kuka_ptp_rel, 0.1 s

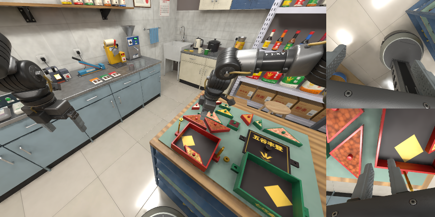R joints 116 28 -116 100 -68 21 -91, 544 -209 161, 1 7 -100, -95 30 1, 24. L joints 145 53 -127 129 -78 29 159, 393 365 243, 0 0 -100, 0 -100 0, 110. Torso joints 749. Base. Camera 134 1 572, 75 0 -66, 0 -100 0

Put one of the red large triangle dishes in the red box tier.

R: PTP_REL {A1 -1.58, A2 1.34, A3 -1.12, A4 -2.57, A5 -0.45, A6 -0.91, A7 2.12}
